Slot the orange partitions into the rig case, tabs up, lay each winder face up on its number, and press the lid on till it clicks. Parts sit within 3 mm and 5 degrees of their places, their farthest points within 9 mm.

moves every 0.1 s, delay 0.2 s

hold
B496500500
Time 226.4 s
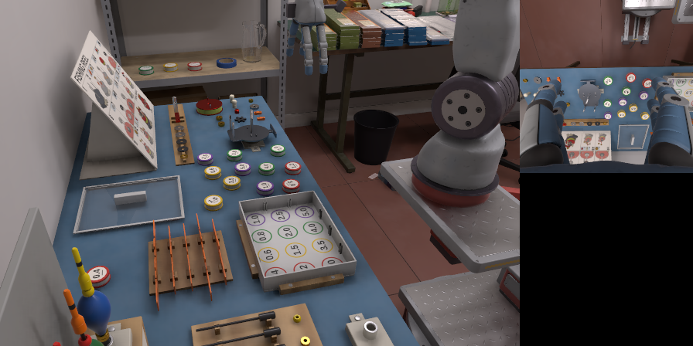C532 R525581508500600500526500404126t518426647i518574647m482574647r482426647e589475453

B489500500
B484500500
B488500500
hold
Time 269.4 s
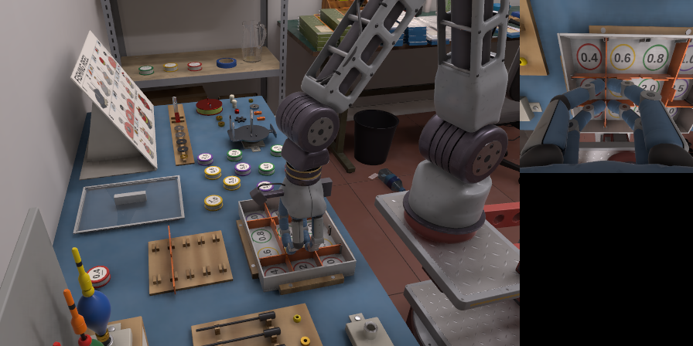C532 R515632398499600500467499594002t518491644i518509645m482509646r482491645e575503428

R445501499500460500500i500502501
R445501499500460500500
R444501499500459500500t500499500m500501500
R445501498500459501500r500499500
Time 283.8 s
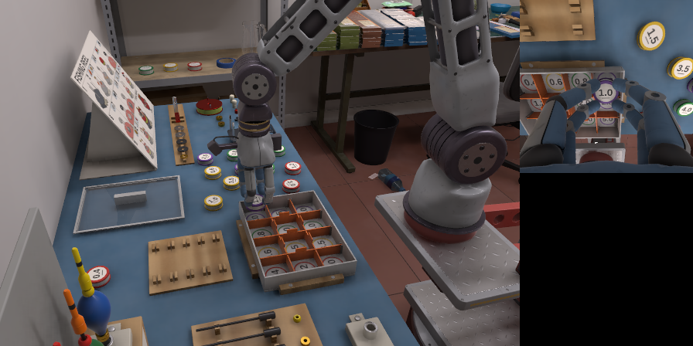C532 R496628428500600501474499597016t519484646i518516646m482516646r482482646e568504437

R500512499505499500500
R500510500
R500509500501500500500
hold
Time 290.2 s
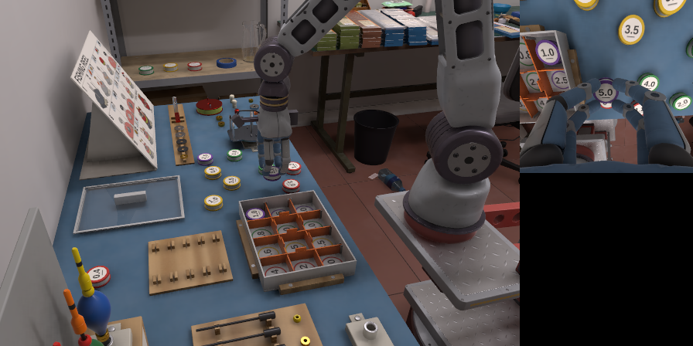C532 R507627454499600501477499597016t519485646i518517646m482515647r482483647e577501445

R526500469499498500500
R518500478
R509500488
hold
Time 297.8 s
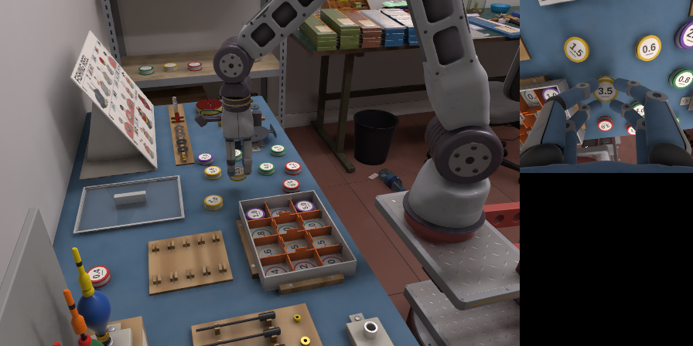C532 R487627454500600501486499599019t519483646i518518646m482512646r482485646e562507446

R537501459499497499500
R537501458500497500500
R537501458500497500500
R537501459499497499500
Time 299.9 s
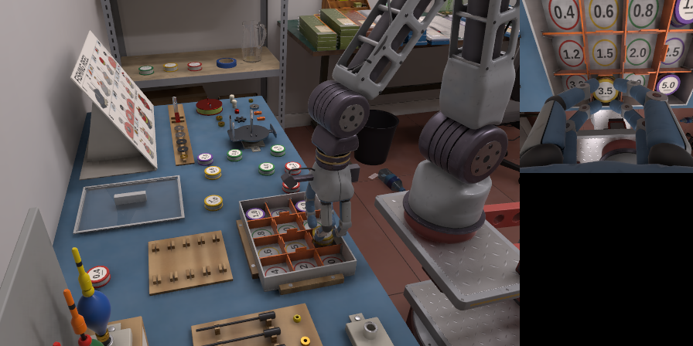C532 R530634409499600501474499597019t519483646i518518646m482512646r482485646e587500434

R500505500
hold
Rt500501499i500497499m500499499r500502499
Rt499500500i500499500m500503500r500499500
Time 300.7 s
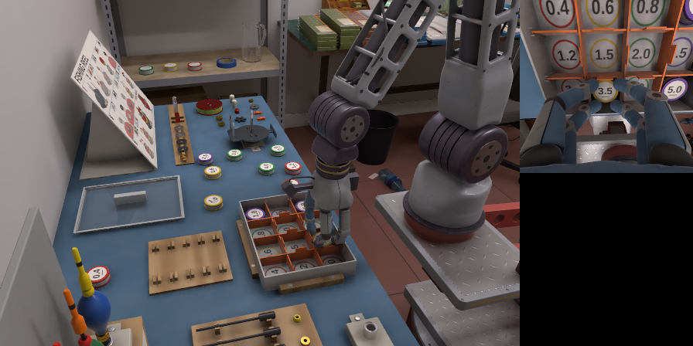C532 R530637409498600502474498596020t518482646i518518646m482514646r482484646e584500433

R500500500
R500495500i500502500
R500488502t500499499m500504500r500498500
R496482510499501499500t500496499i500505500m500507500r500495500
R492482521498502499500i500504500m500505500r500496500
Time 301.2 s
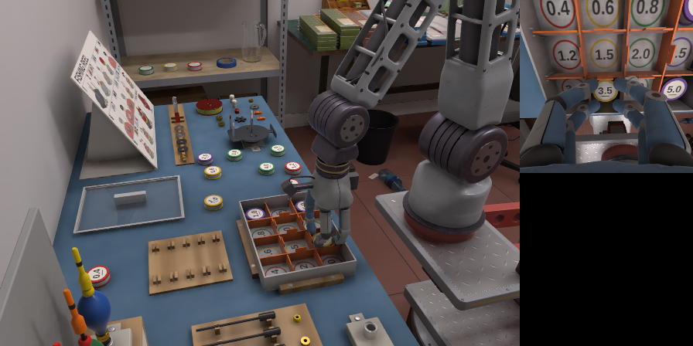C532 R530636409499600502474498596021t519481647i518518647m482518647r482481647e585500433

R486489536498503499500m500503500
R481497549500503499500
R479502554501503500500
R479502555501503501500
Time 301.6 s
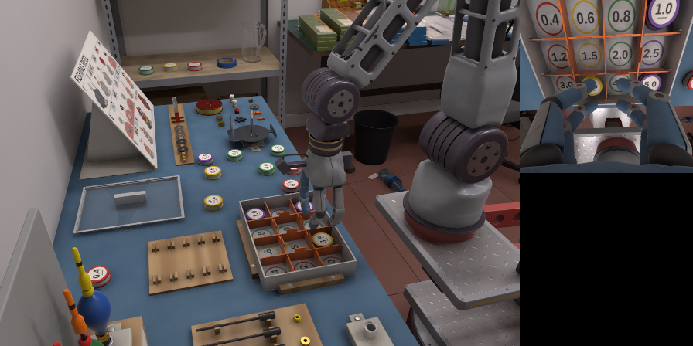C532 R527630418500600500476500597029t519478646i518523647m482523647r482477647e590499438

R479502555501503500500
R479502555501503500500
R479503555501504500500
R479502555501504500500
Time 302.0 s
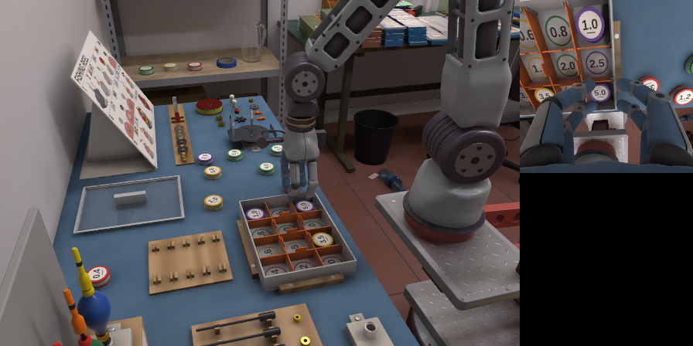C532 R517630441500600500481500598030t519477646i518523647m482523646r482477647e583500441

R479502555501503500500
R479502553501503501500
R483502544501503501500
R488502532501502500500
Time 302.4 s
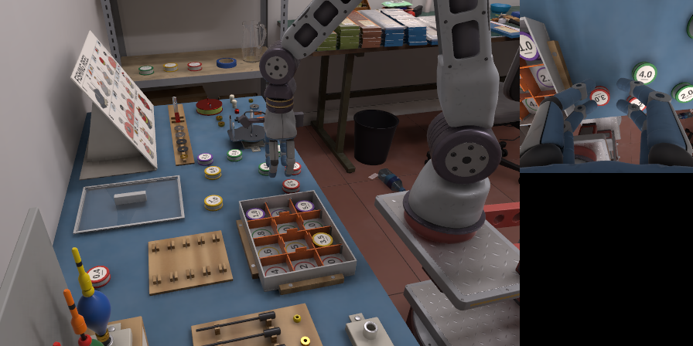C532 R508631464500600500486500599030t519477646i518523647m482523646r482477647e573503448

R493501517
hold
hold
R500500500
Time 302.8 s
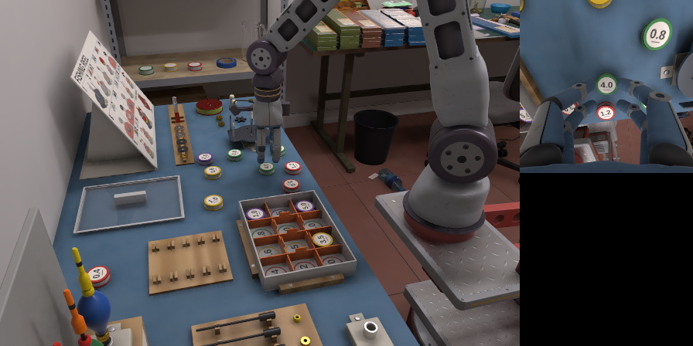C532 R502632479500600500489500599030t519477646i518523647m482523646r482477647e567505454

hold
hold
hold
R500509499500501500500
R500517499
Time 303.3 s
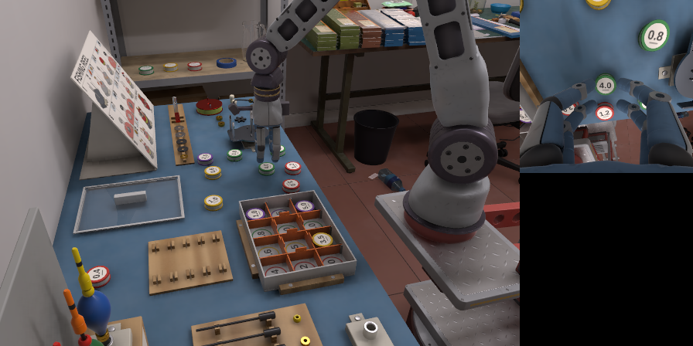C532 R502632479500600500489500599030t519477646i518523647m482523646r482477647e567505454

R500518499
R500513500
R500508500
hold
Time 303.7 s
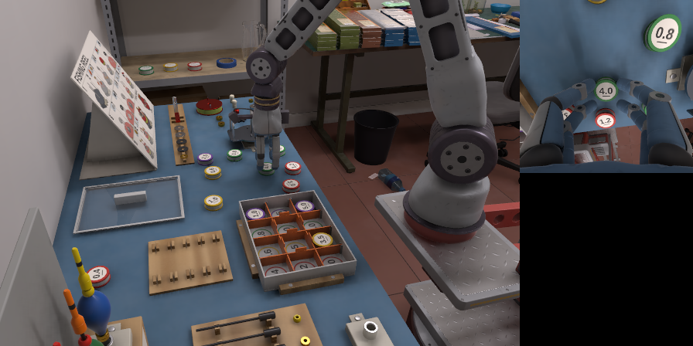C532 R502638478500600500490500599030t519477646i518523647m482523646r482477647e564507455

hold
Rt500501500i500498500m500499500r500502500
Rt500504500i500495500m500495500r500505500
hold
Rt500504500i500495500m500495500r500505500
Rt500504500i500495500m500495500r500505500
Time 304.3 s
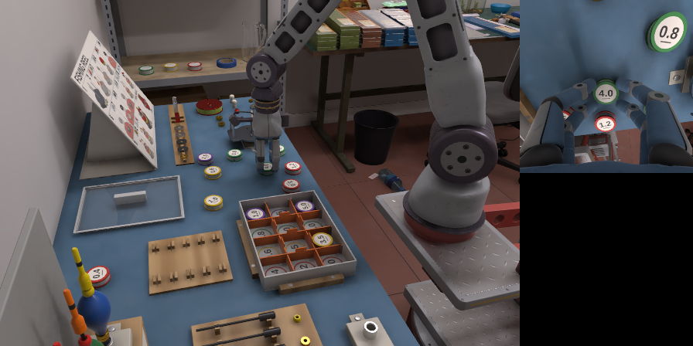C532 R502639478500600500490500599025t519480646i518521647m482521647r482480647e562507456

Rt500504500i500499500m500495500r500501500
Rt500504501m500495500
Rt500504500m500494499
Rt500505500m500494500
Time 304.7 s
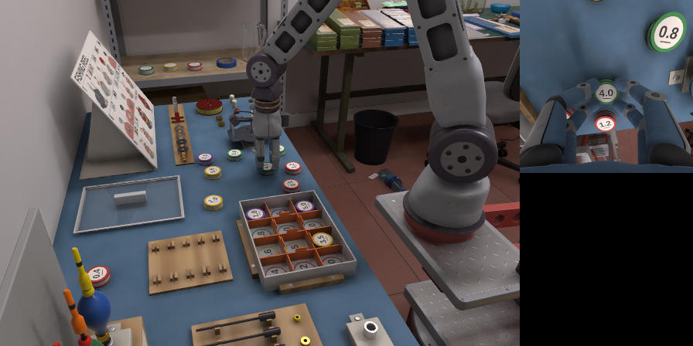C532 R502639478500600500490500599019t519484646i518518647m482517647r482482647e562507456

Rt500506499m500496499
Rt499506499m500498499
Rt499507500
Rt499504498i500494498m500492497r500505498
Rt500505498m500490497r500506498
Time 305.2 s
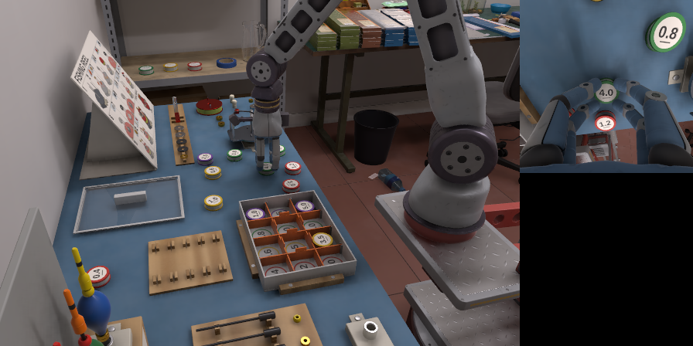C532 R502639478500600500490500599016t519486647i518518647m482516648r482482647e563507456

Rt500504497
hold
hold
R500491500
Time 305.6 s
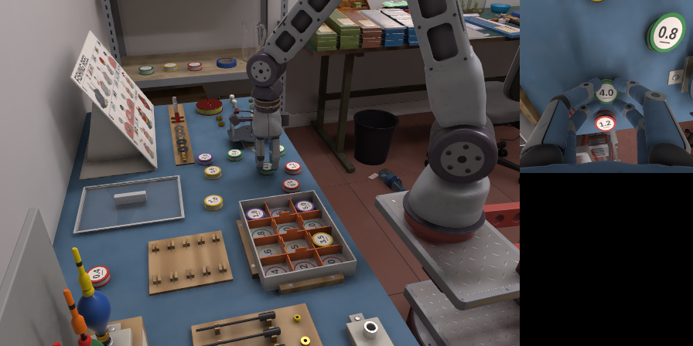C532 R501639478500600500490500599015t519487647i518517647m482517647r482483646e563507456

R501481498
R505474488
R510474475499498500500
R516483461499496500500
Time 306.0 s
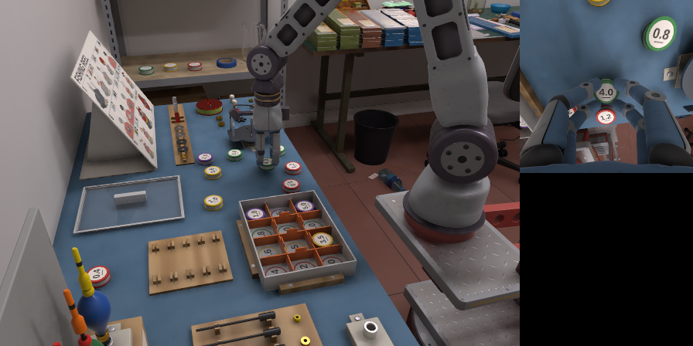C532 R502633478500600500490500599015t519486647i518517647m482516647r482483646e565506455

R520495452500496500500
R521500448500496500500
R521500448500496500500
R521501448499496499500
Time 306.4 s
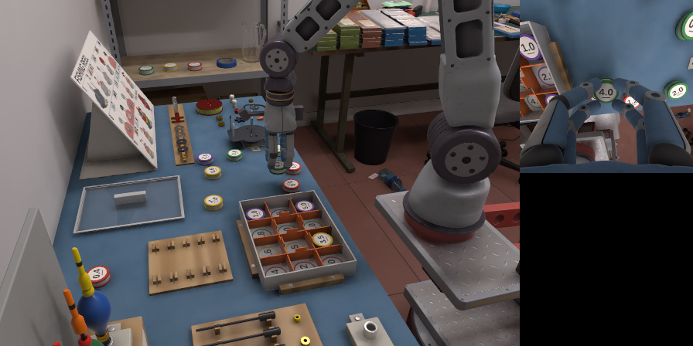C532 R510628460500600501485499599015t519486647i518517647m482516647r482483646e577502447

R521501448499496499500
R521501448499496500500
R521501450499496500500
R517501459499496500500
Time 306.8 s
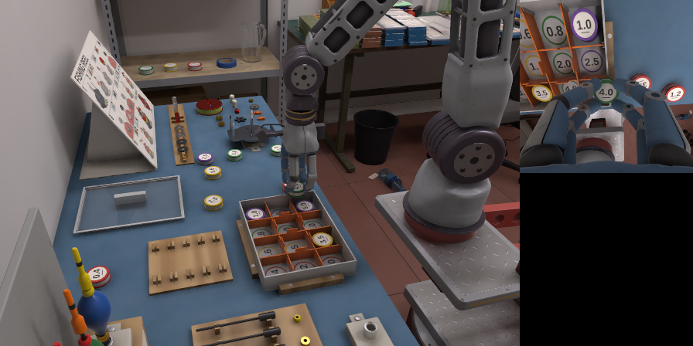C532 R519628438500600501479499598015t519486647i518517647m482516647r482483646e586500441

R512500470
R506500484499499500500
hold
hold
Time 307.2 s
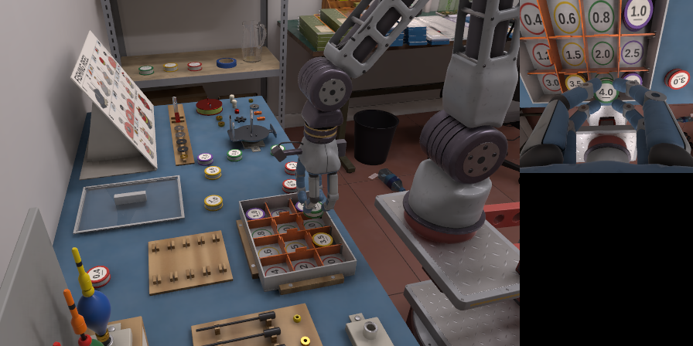C532 R526628422499600500474499597015t519486647i518517647m482516647r482483646e592499439

hold
hold
hold
hold
R500509500500499500500
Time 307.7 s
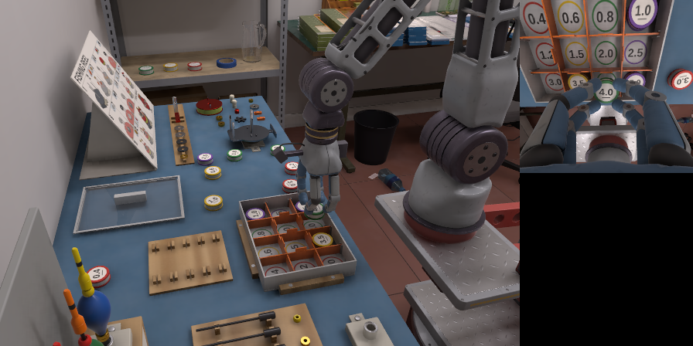C532 R527628422500600500474500597015t519486647i518517647m482516647r482483646e592499439

R500518500500498500500
R500518500
R500513500501499500500
R500511500
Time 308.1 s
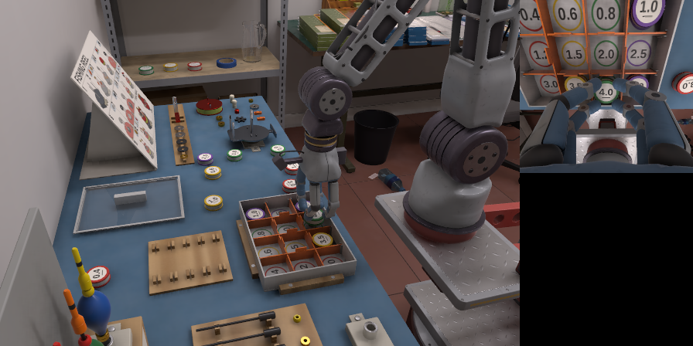C532 R527633422500600500473500596015t519486647i518517647m482516647r482483646e589499438

R500509500
R500506501
Rm500492497
R500500500t499503499i500496499m500495498r500503499
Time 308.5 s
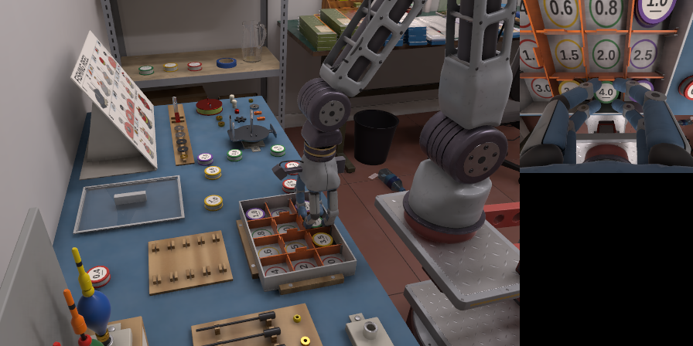C532 R527637422500600501472499596015t519486647i518517647m482516647r482483646e584500437

Rt499498500i500499500m500499499r500501500
Rt499495500i500501500m500503499r500498500
Ri500502500
Rt499495500r500498500
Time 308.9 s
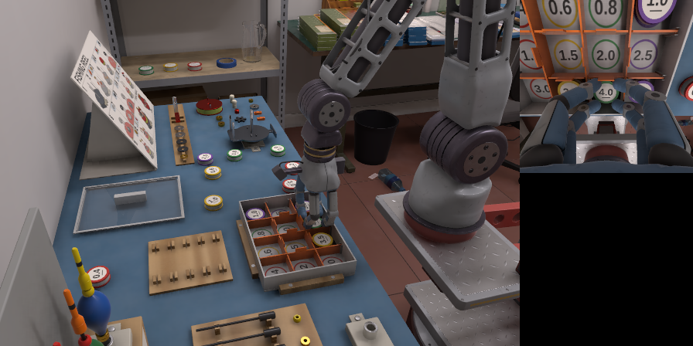C532 R527637422500600501472499596016t519485647i518517647m482516647r482483647e583500437

Rt500498500
Rm500502500
Rm500502501
hold
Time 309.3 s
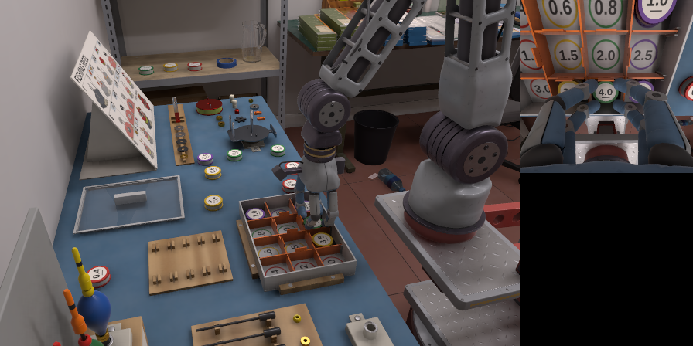C532 R527637422500600501472499596021t518481647i518518646m482518646r482482646e583500436

Rm500503501
Rr500498501
Rt500501500
R500500500i500502501
R500495500m500503501
R499490501t500498500i500502500m500505501r500497500
R495483504t500495500i500504500m500505500r500495500
R489481510m500503500r500497500
R477487521500499499500r500498500
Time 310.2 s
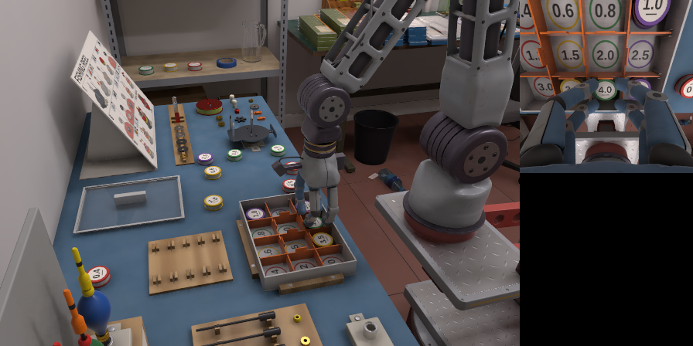C532 R526634422500600501472499596023t518481647i518520647m482521647r482480647e585500437

R466497530500498499500
R461502535500498500500
R461502536500498500500
R461502536
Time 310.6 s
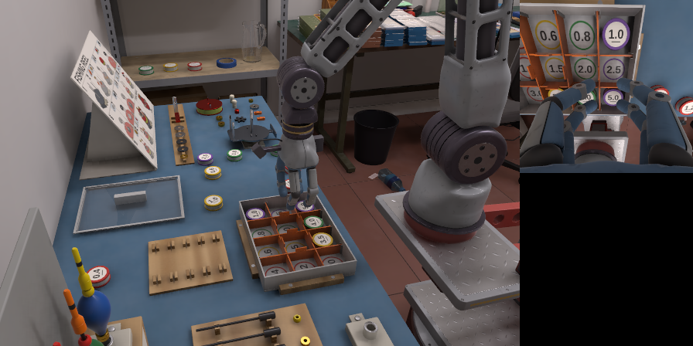C532 R515630432501600500470500595030t518477647i518523647m482523647r482477647e583500439

R461502536500498501500
R461502536
R460502536501498501500
R460502535501498500500
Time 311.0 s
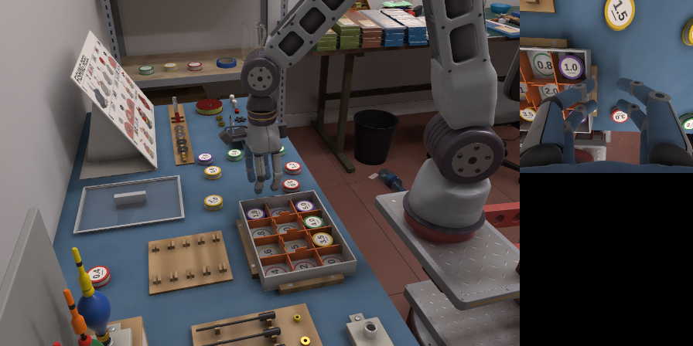C532 R497631447501600499468501595030t518477647i518523647m482523647r482477647e569504443

R461502535
R462502535500498500500
R463501534
R470501528501499501500
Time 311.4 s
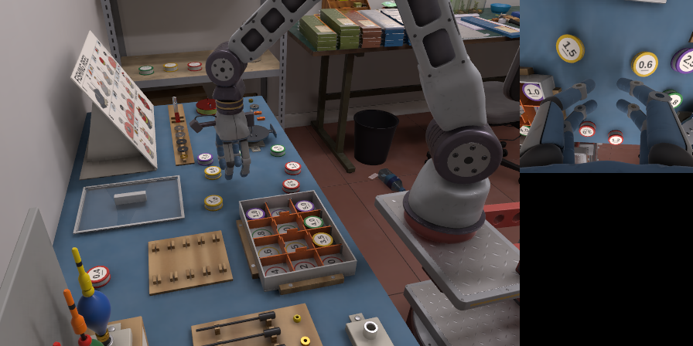C532 R480632462501600500466501594030t518477647i518523647m482523647r482477647e554510449

R479501520501499501500
R489500510
R496500503
hold
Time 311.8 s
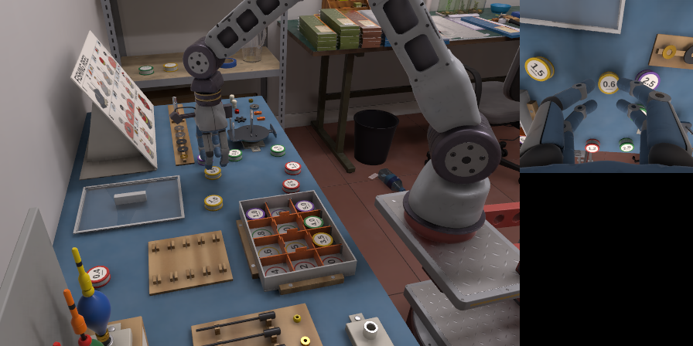C532 R468632473501600500464500593030t518477647i518523647m482523647r482477647e545516455

hold
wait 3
R500509500500501500500
R500516500
R500517500500501500500
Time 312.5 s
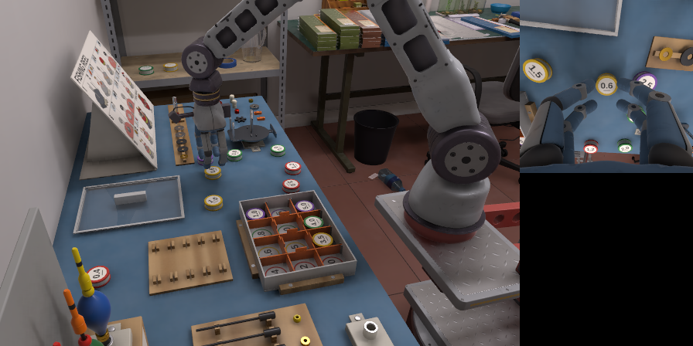C532 R468632473500600500464500593030t518477647i518523647m482523647r482477647e544517455

R500513501
R500508500
hold
R500500500
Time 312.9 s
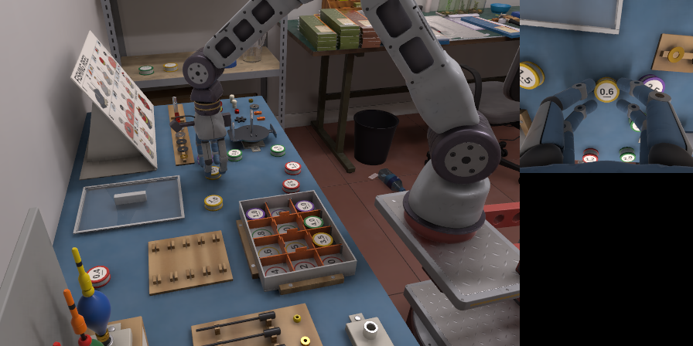C532 R468638473500600500465500594030t518477647i518523647m482523647r482477647e541519456

Rt500502500i500497500m500497500r500503500
Rt500505500i500494500m500494500r500506500
Rt500505500
Rt500505500i500494500m500494500r500506500
Rt500501500i500499500m500497500r500501500
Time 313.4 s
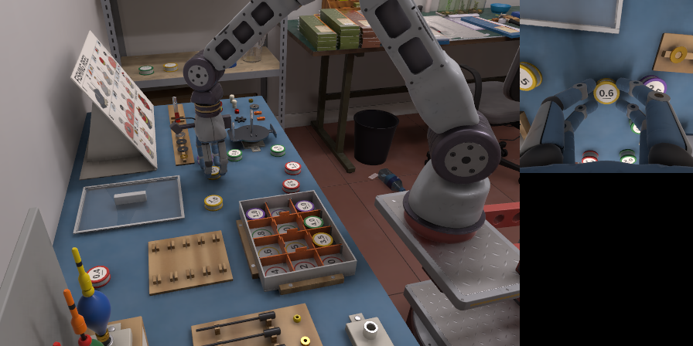C532 R468639473500600500465500594026t518479647i518521647m482521647r482479647e541519456

Rt500504499i500493498m500494498r500506498
Ri500493497r500506497
Rt500505498i500492497m500493497r500508497
Rr500506498
hold
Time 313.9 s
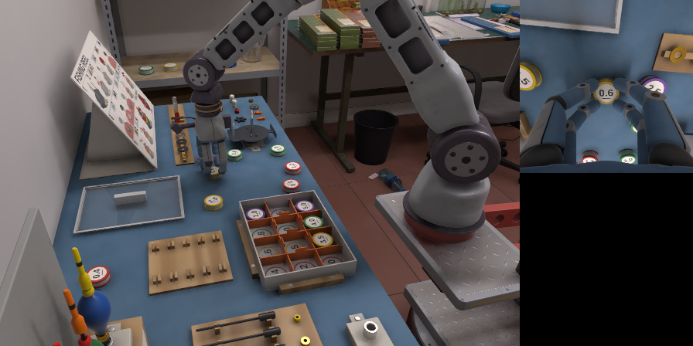C532 R468639473500600500465500594018t518483647i518517647m482517647r482483647e541519456

hold
R500492500
R501482498
R504473490
R509472480500501500500
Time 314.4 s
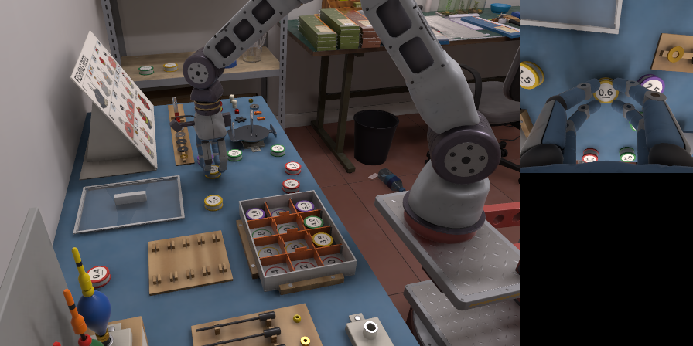C532 R468636473500600500465500594017t519484646i518517646m482515646r482483647e541519455

R515481467500502500500
R520494457
R522500452500501500500
R523500452499502500500
